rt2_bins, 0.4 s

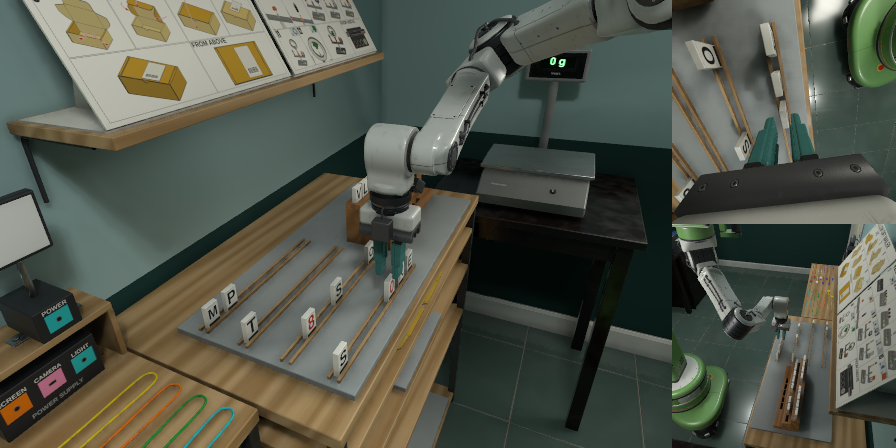R 674 -1 80, 0 0 -100, -99 12 0, 21. Base. Camera 511 656 520, 33 -83 -46, -94 -35 -4

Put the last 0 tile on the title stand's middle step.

0 128 128 116 128 128 128 198 128 128 128
